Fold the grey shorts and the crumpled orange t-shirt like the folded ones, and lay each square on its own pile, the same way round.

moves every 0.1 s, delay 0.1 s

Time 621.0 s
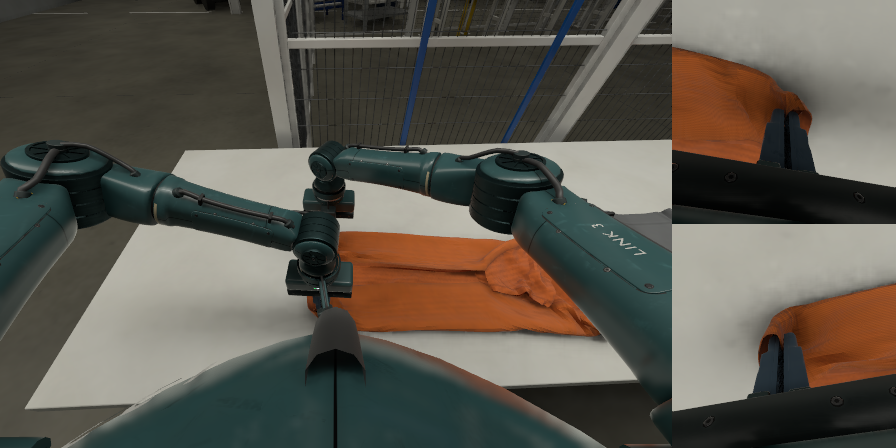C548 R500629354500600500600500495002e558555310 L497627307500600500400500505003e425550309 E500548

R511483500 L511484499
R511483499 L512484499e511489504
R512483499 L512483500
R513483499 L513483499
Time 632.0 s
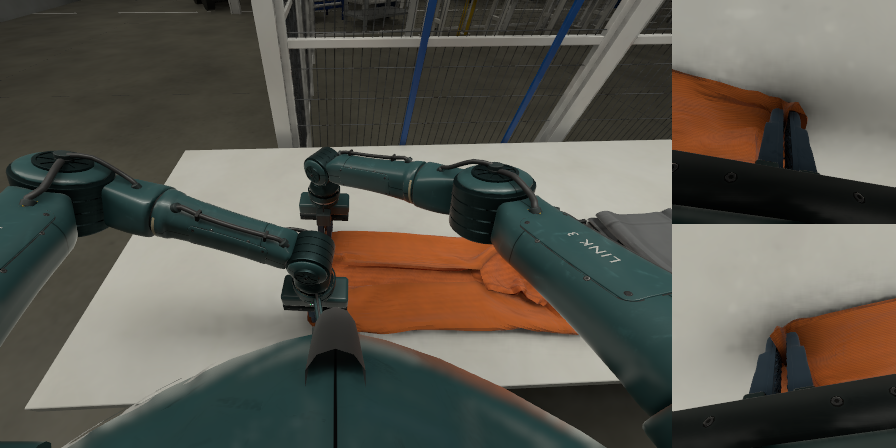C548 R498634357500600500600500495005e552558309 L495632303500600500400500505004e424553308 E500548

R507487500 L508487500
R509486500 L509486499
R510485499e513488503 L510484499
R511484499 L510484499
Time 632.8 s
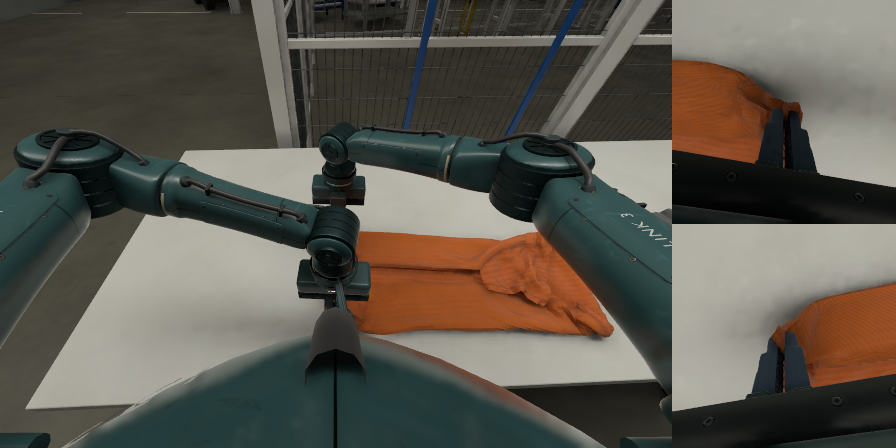C548 R506620356500600501600500495004e564550311 L503619302500600500400500505004e430547311 E500548

R514483499 L514483499e514489503
R514483499 L514484500
R514484499 L514484499
R513486499 L513485499
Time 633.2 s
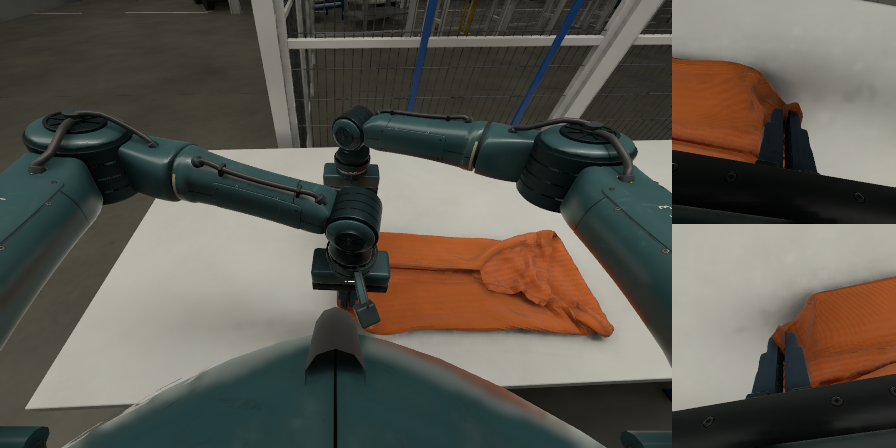C548 R512614356500600500600500495004e571546310 L508612302500600500400500505004e436543312 E500548

R513486500 L513487500
R513487499 L513488499
R512489499 L512489499
R511490499 L511490499
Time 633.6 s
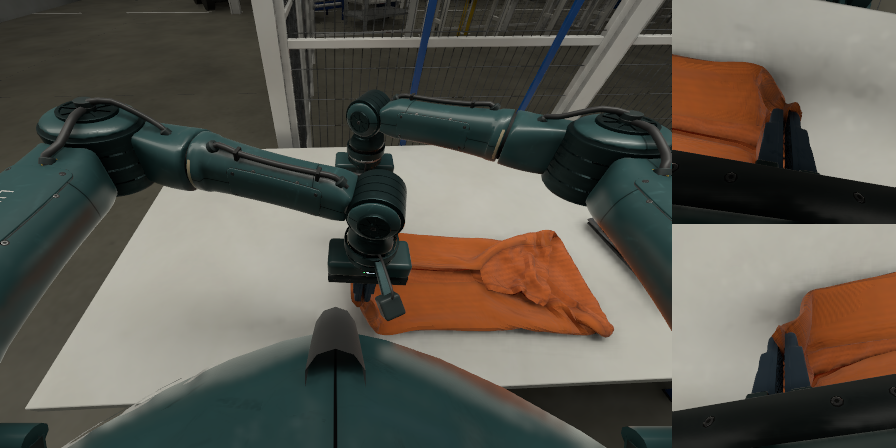C548 R518606355500600500600500495004e577543309 L515605301500600500400500505004e441540312 E500548

R511490500 L510490499
R510491500e509491498 L510491499
R509493500 L509493499
R505495499 L506496500
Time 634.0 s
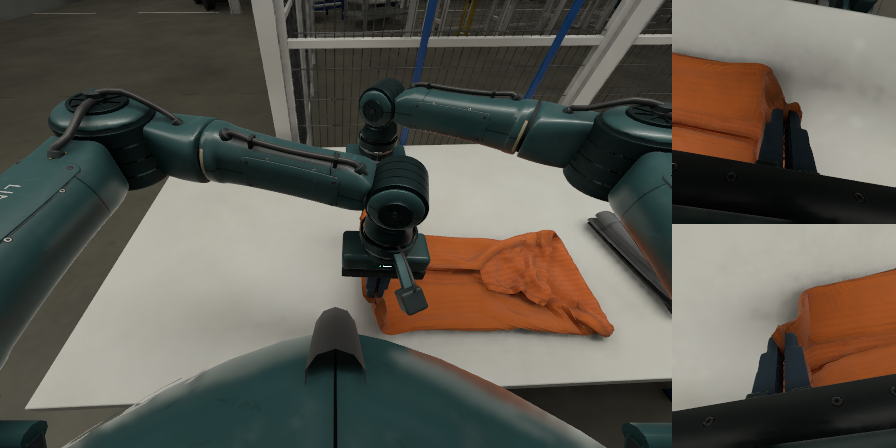C548 R523602355500600500600500495004e582540308 L520600301500600500400500505004e446538312 E500548

hold
R500500500 L500500500
hold
hold
hold
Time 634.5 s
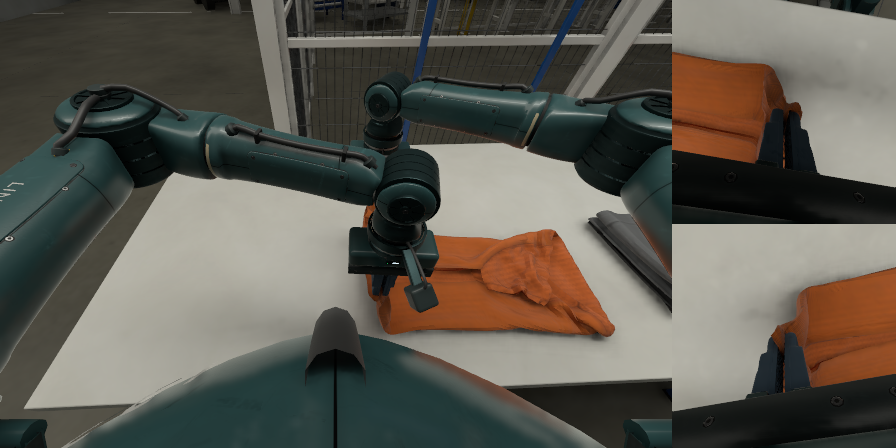C548 R524600355500600500600500495004e583539308 L521599300500600500400500505004e447538312 E500548

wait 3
B500499500
B500496500
B500493500
B500490500
B499487500
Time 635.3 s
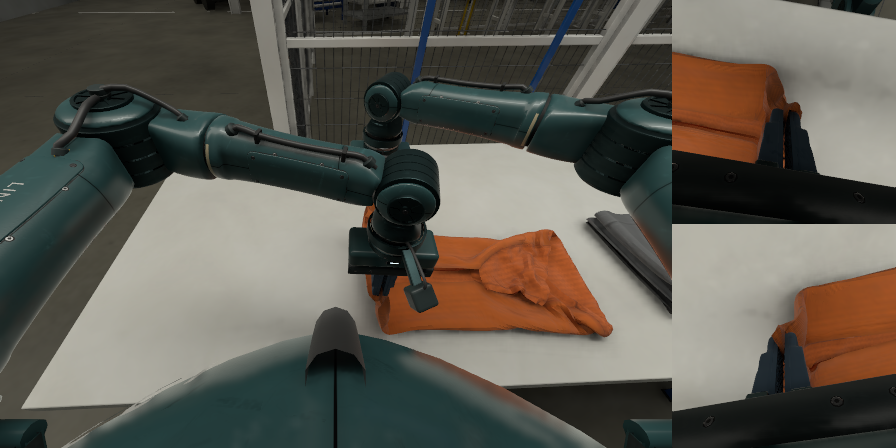C548 R524600355500600500600500495004e583539308 L521599300500600500400500505004e447538312 E500548

B499484499
B499481499
B499478500
B499475500
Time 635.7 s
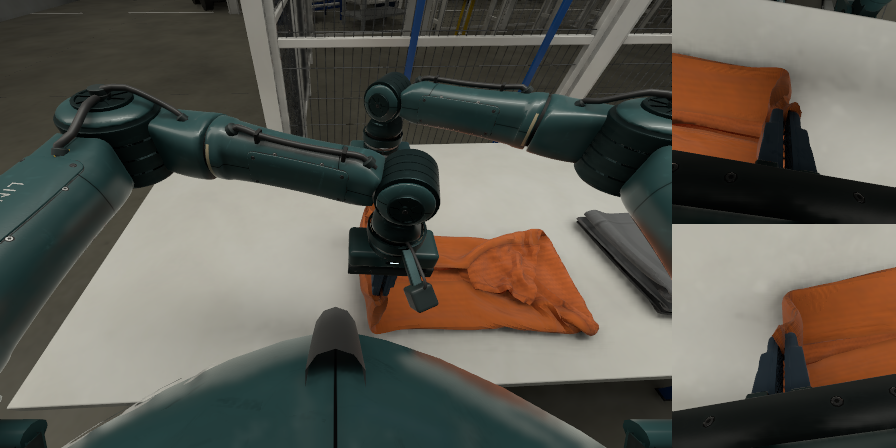C548 R524600355500600500600500495004e583539308 L521599301500600500400500505004e447538312 E500548

B499473500
B499471499
B499469499
B498466499
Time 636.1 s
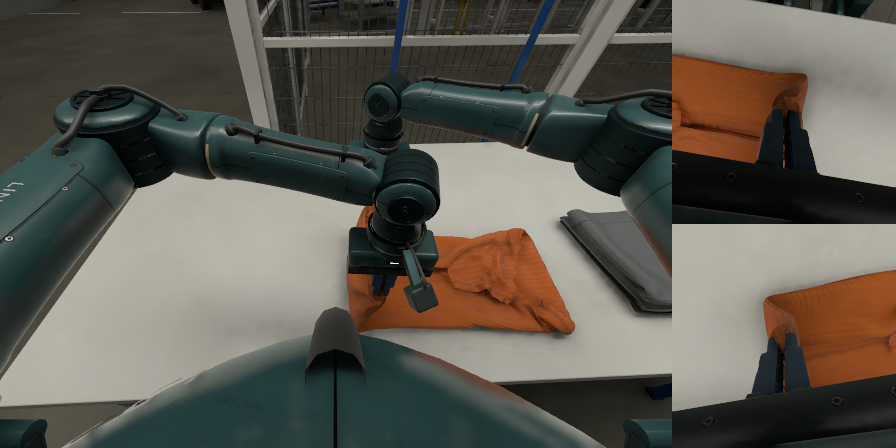C548 R524600355500600500600500495004e584539308 L521599300500600500400500505004e449538312 E500548

B498465500
B498464500
B499463499
B499463499
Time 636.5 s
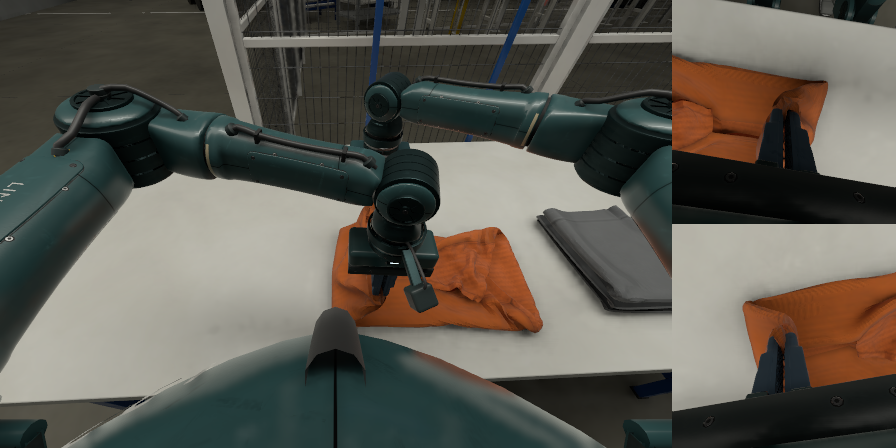C548 R524600355500600500600500495004e583539308 L521599301500600500400500505004e447538312 E500548

B498462499
B498462499
B498461499
B499462500
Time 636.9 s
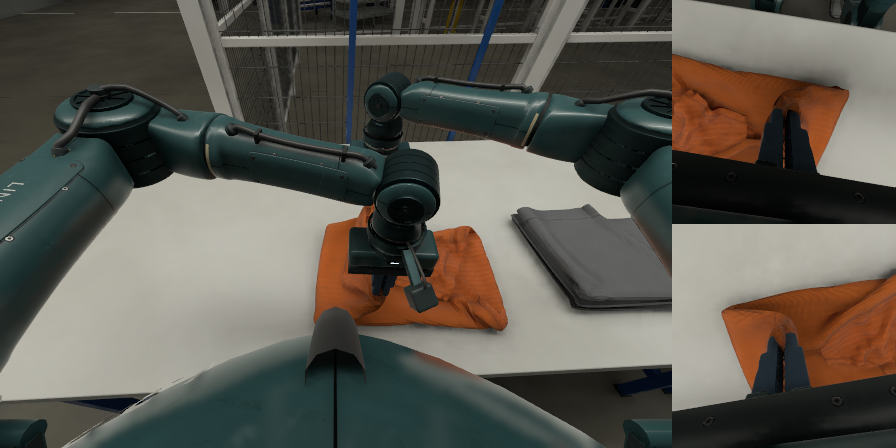C548 R524600355500600500600500495004e583539308 L521599301500600500400500505004e447538312 E500548

B499463500
B498464499
B498464499
B498466499
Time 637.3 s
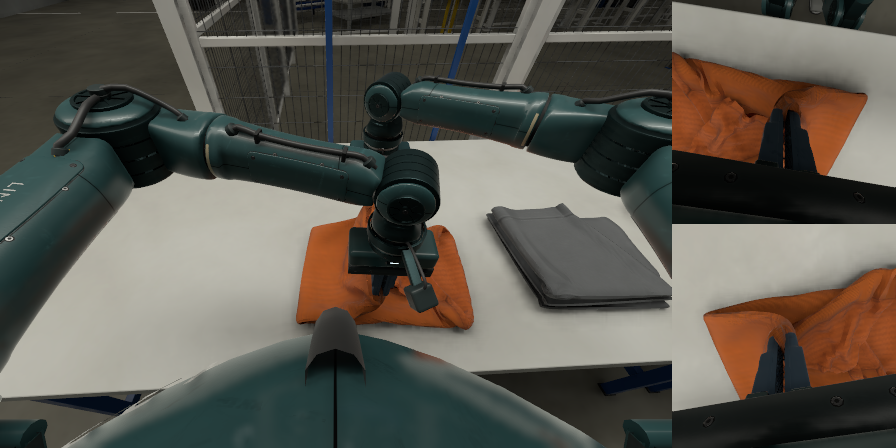C548 R524600355500600500600500495004e583539308 L521599300500600500400500505004e447538312 E500548

B499468500
B499470500
B499472499
B499475499
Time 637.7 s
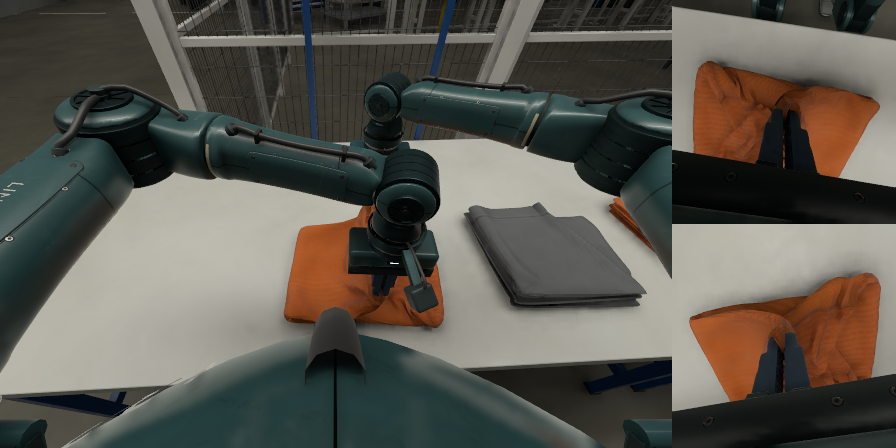C548 R524600355500600500600500495004e583539308 L521599300500600500400500505004e447538312 E500548

B499478500
B499480500
B499483500
B499486500
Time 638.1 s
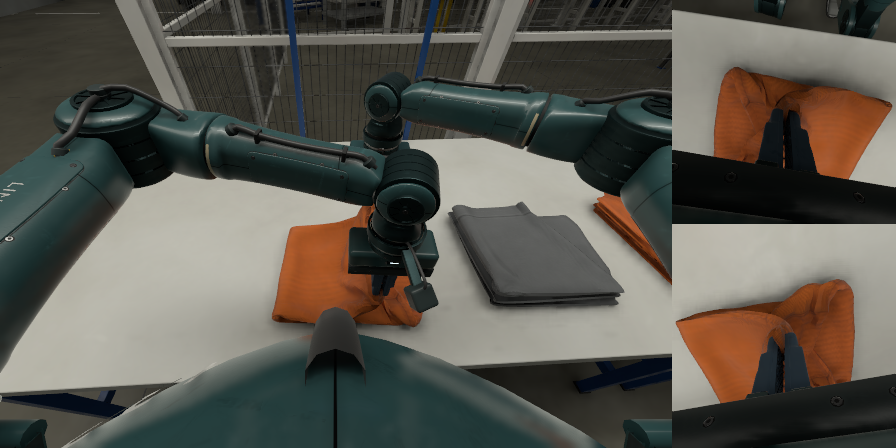C548 R524600355500600500600500495004e583539308 L521599300500600500400500505004e447538312 E500548

B500489500
B500493499
B500496499
hold
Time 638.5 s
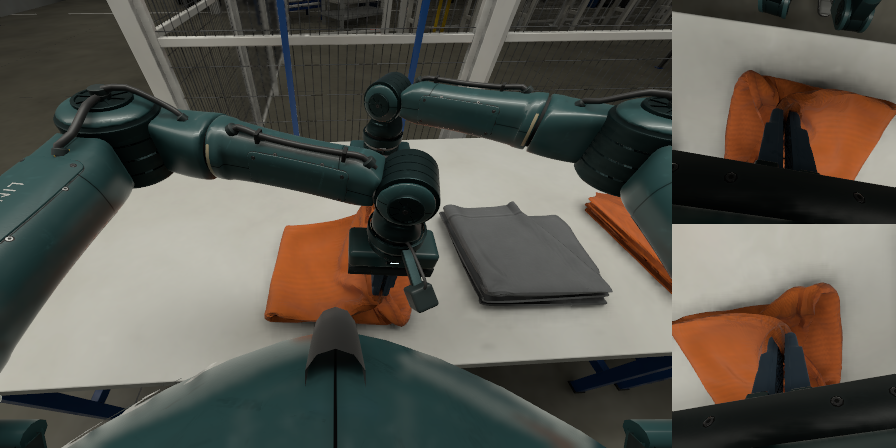C548 R524600355500600500600500495004e583539308 L521599300500600500400500505004e447538312 E500548

hold
hold
hold
hold
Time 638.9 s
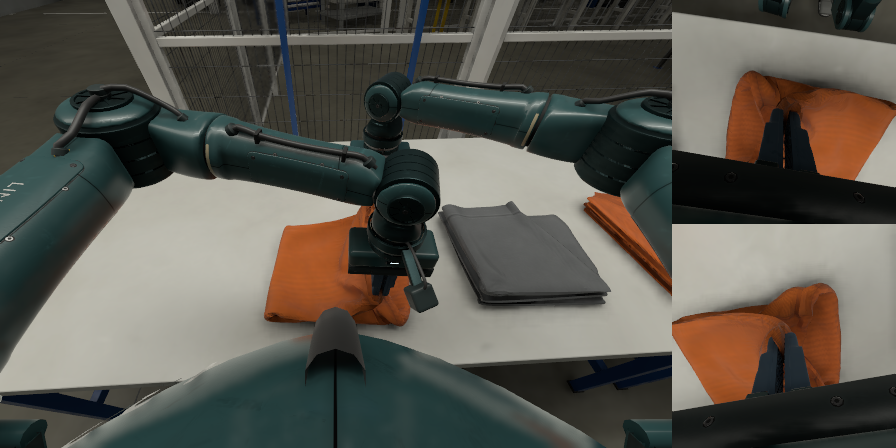C548 R524600355500600500600500495004e583539308 L521599300500600500400500505004e447538312 E500548

hold
R501505501 L501505500
R502510501 L503509499
R503513502 L505512499
R504514502 L505513499500499500500
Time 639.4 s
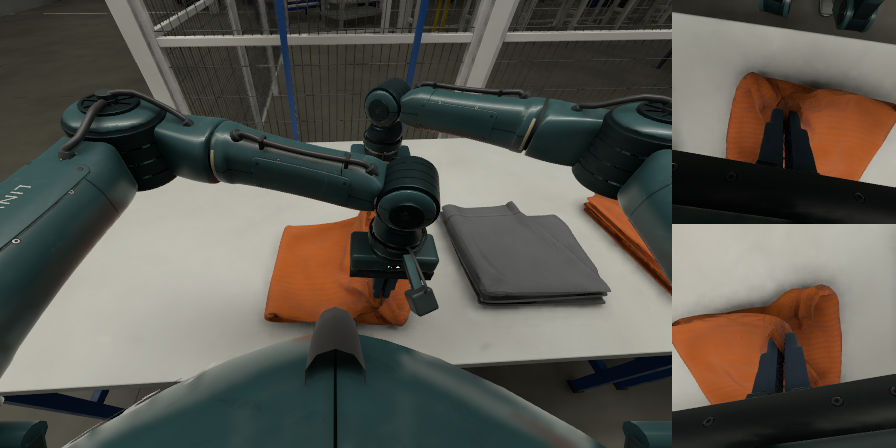C548 R525603355500600500600500495004e583540308 L522602300500600500400500505004e448539312 E500548

R504515502500499500500 L505515499
R505516502 L506516500500499500500
R506517502 L508517499
R507517501 L508517499
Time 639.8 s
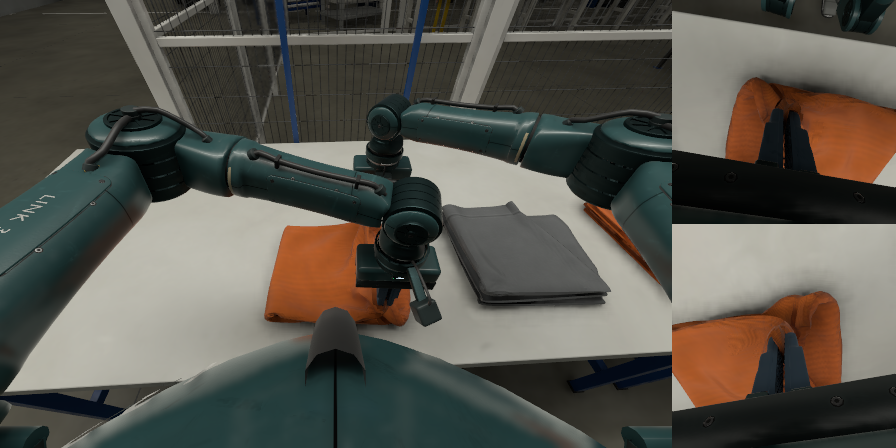C548 R527610356500600500600500496004e583543308 L525609300500600500400500504004e451543312 E500548

R507517501 L508517500
R507515501 L508516499
R507514501 L507514500
R507512501 L507513500
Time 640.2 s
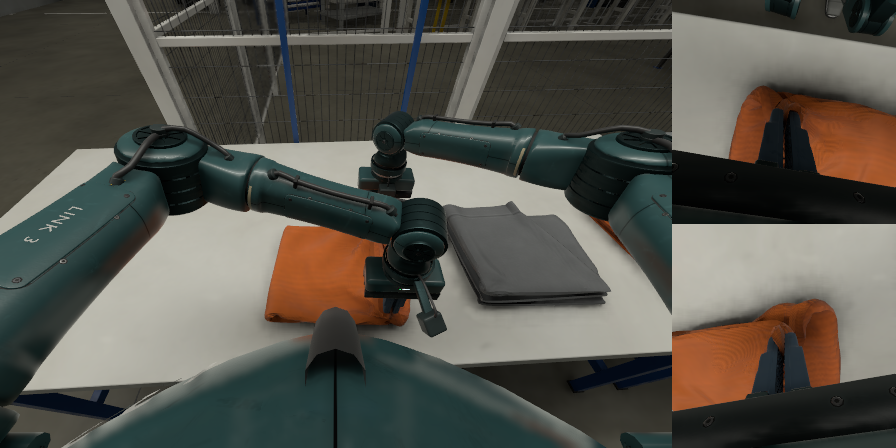C548 R530617356500600500600500496004e584547307 L528616300500600500400500504004e455547311 E500548

R507510500 L507511500
R506509500 L505509500
R503505500 L503506499
hold
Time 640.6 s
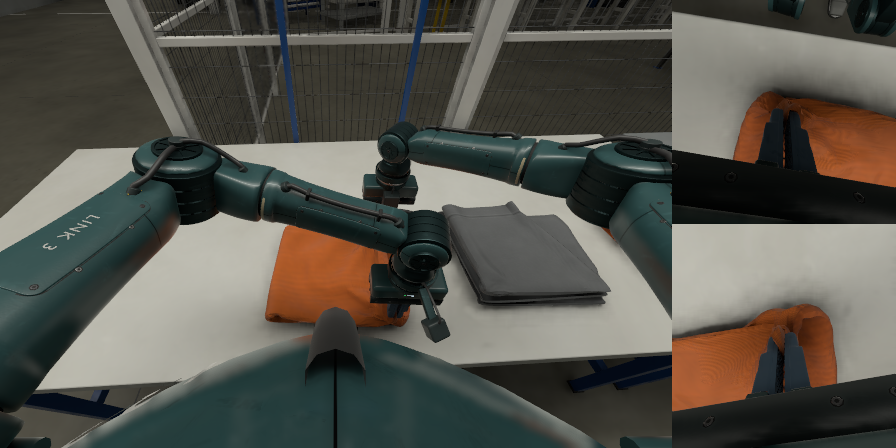C548 R533622356500600500600500496004e586550306 L531620300500600500400500504004e458550311 E500548

R500500500
hold
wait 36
R501503501 L500504500
R501507501 L500507500
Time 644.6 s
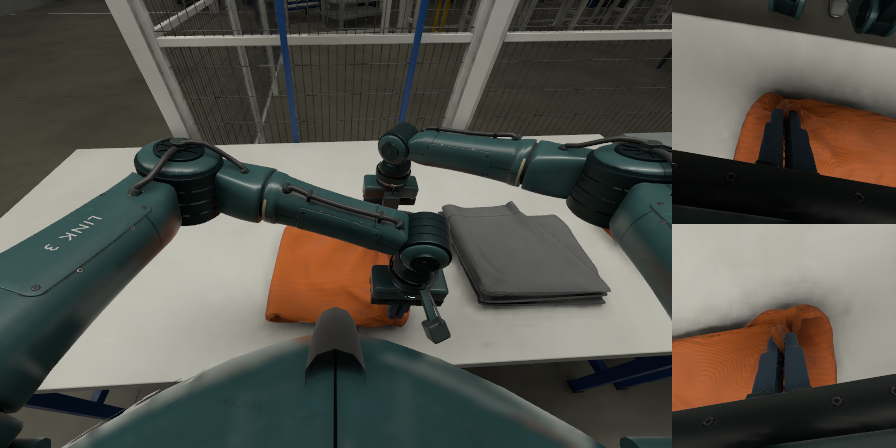C548 R533622356500600500600500496004e586550306 L531621300500600500400500504004e458551310 E500548

R501509500e499502500 L501509500
R501509500e499500500 L501509500
R501508501 L500509500
R501507500 L500508501
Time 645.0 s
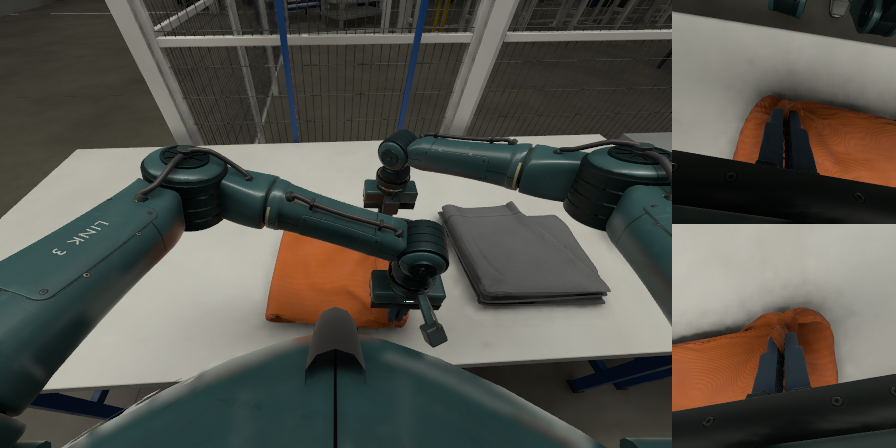C548 R533626357500600500600500496004e585551306 L531625300500600500400500504004e459553310 E500548

R501505500 L500505501
L500502500
hold
hold
hold
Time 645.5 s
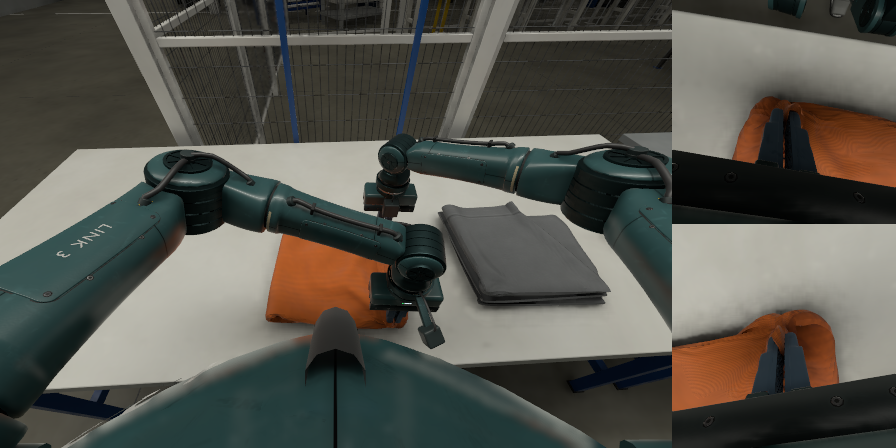C548 R534627357500600500600500496004e585552306 L531627300500600500400500504004e459554310 E500548

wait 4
R500500500500500500510 L500500500500500500504
R500500500500500500504 L501500500
R501500500500500500506 L501500500500500500508
R502500500 L502500500
R503500500500500500513 L502500500500500500509
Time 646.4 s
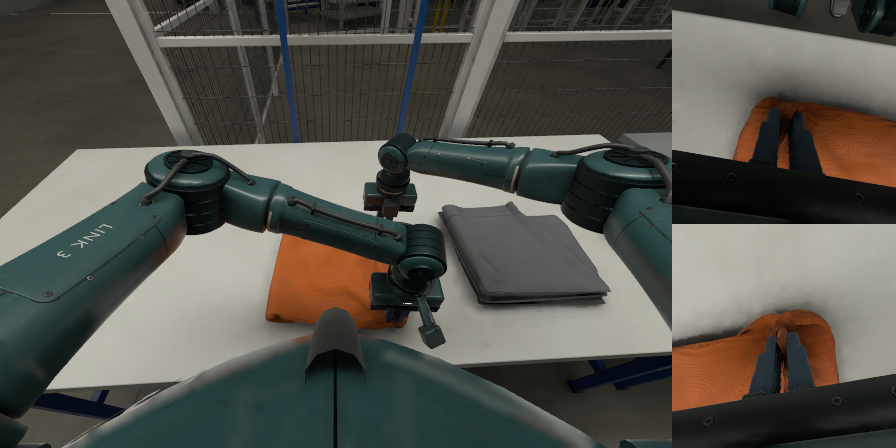C548 R534627357500600500600500496011e585552306 L531627300500600500400500504015e459554310 E500548

R503500500 L503500500
R504500500500500500508 L505499500500500500508e505496500
R506499500 L507499500
R510499500 L510499500
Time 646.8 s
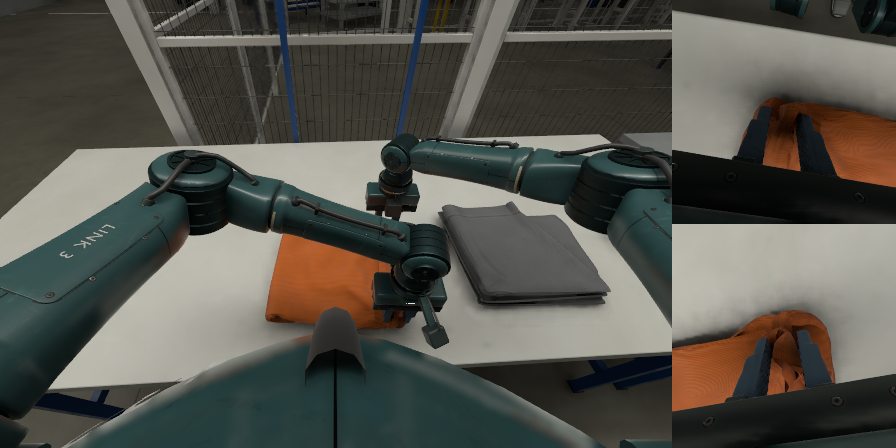C548 R535627357500600500600500496031e587552306 L533626300500600500400500504031e461553309 E500548

R517499500 L516499500
R522498499500500500506 L521498501500500500506
R516492499 L515493501
R506484499500500500503 L506486501500500500503
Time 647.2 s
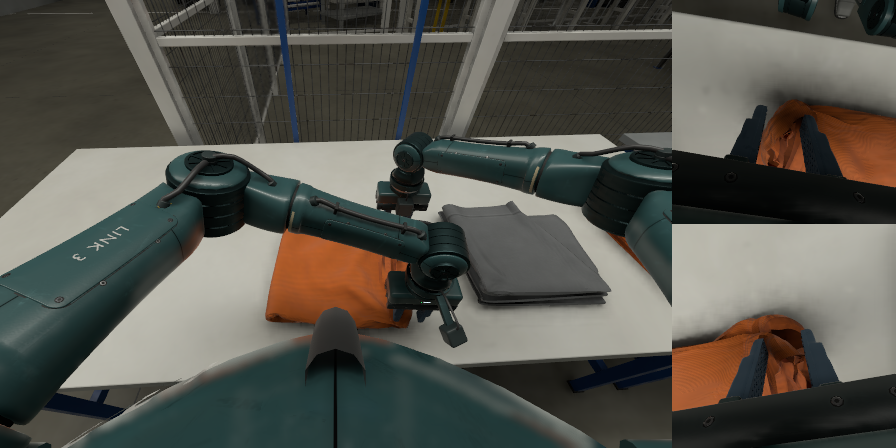C548 R542626356500600500600500496037e592551304 L539626300500600500400500504037e467553308 E500548

R500477499 L501478502
R499474500500500499504 L499473503500500499504
R496478499500500497500e495486504 L495477503500500497500
R490482498500500495504e488486507 L490481504500500495504
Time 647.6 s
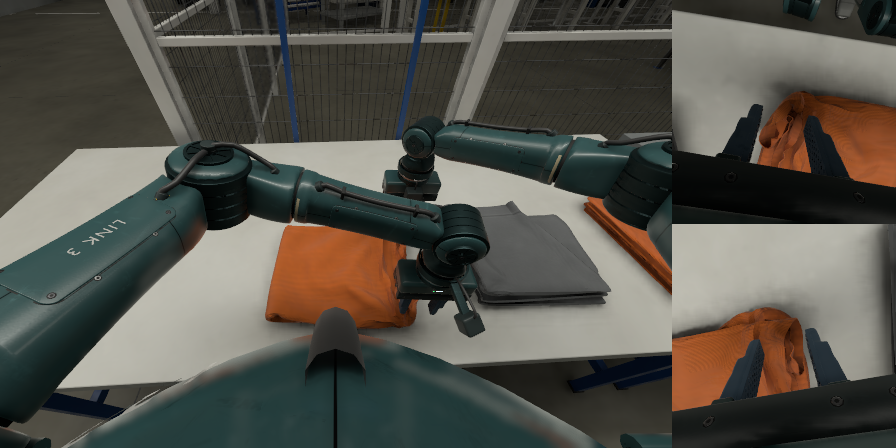C548 R543617356500600500600500496044e594547303 L541617301500600500400500504044e467550309 E500548

R482485498499500494500 L484484505500500495500
R477487498499500495503 L478485505499500495503
R473489498500500495500 L474486505499500494500
R471490498500500495503 L472489505500500494503
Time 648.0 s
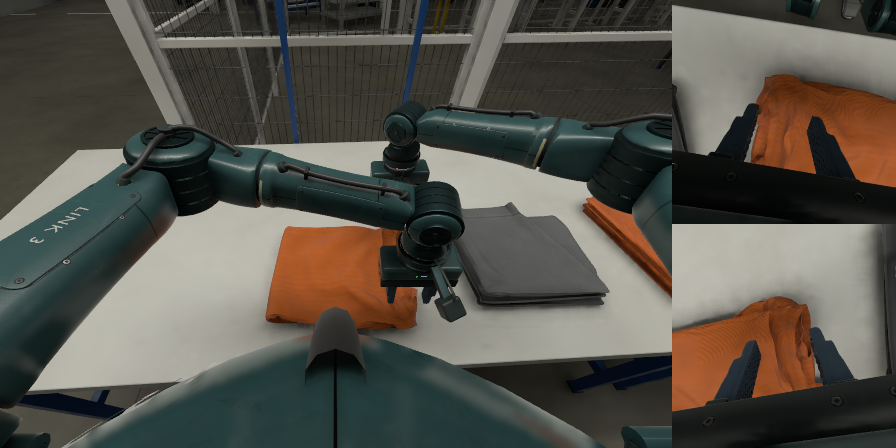C548 R537611355508600499600492496051e587543306 L534610303508600500400508504051e456547311 E500548

R472492498500500495500 L473492505500500495500
R474495498500500495500 L474495505499500496500e465496499
R477498498500500494500e470495506 L477498504499500496500
R479500498500500494504 L479499504500500495504
